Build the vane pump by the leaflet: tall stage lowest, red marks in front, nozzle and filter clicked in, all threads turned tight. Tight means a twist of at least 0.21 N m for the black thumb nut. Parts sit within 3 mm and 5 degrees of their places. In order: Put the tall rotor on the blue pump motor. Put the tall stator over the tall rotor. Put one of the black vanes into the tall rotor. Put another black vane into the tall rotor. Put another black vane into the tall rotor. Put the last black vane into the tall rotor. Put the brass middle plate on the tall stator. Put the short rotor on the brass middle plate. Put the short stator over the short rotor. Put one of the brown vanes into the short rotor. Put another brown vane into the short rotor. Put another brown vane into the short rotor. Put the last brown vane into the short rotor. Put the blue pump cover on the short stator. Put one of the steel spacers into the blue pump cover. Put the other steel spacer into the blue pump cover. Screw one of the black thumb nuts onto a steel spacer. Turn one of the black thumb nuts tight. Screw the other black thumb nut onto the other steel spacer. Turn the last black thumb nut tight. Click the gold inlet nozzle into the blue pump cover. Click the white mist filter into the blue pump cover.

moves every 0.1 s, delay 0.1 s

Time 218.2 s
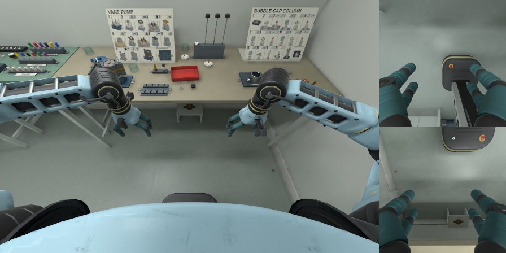C556 R554606320500600500400500500092t519446631i519554631m481554631r481446631e616557276 L447606320500600500600500500088t518552631i519448631m481447631r481552631e384539278 E500557

R500530499e499531500 L500530499e501531500
R500529499e500530501 L500529499e500529500
R500530499e500531501 L500530499e500531501
R500531499e500532501 L500531499e500532501
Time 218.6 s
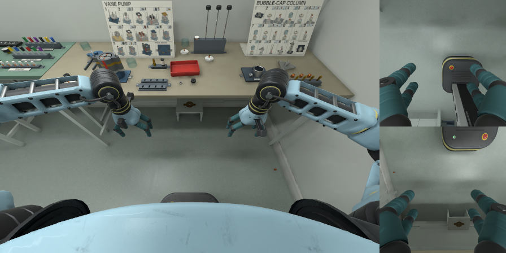C556 R554606320500600500400500500092t519446631i519554631m481554631r481446631e616558276 L447606320500600500600500500088t518552631i519448631m481447631r481552631e384539278 E500557

R500533499e500533500 L500533499e500533501
R500530499e500531501 L500530499e500531501
R500530499e500531501 L500530499e500531500
R500530499e500531501 L500530499e500531500
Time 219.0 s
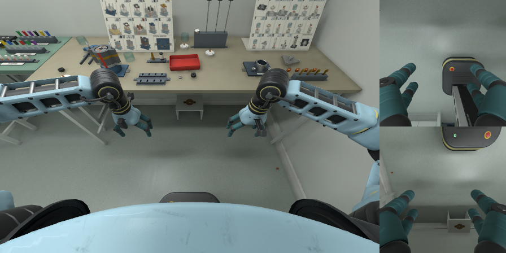C556 R554606320500600500400500500092t519446631i519554631m481554631r481446631e616558276 L447606320500600500600500500088t518552631i519448631m481447631r481552631e384539278 E500557

R500533499e500533500 L500533499e500533501
R500532499e499532500 L500532499e500531501
R500528499e499528500 L500528499e501528500
R500525500e500527501 L500525500e500526500
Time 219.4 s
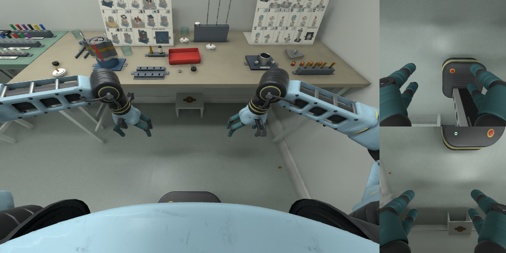C556 R554606320500600500400500500092t519446631i519554631m481554631r481446631e616558276 L447606320500600500600500500088t518552631i519448631m481447631r481552631e384539278 E500557

R500527499e500528501 L500527499e500528500
R500530499e500531501 L500530499e500531501
R500532499e500532500 L500532499e500532501
R500529499e499530500 L500529499e501530500
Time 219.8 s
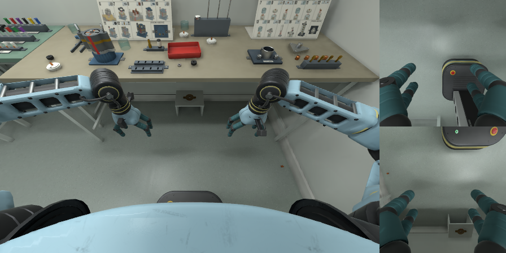C556 R554606320500600500400500500092t519446631i519554631m481554631r481446631e616557276 L447606320500600500600500500088t518552631i519448631m481447631r481552631e384539278 E500557

R500528499e499529501 L500528500e500528501
R500527500e500528501 L500527500e500528500
R500529500e500530501 L500529499e500530500
R500530500e500532501 L500530499e500531500
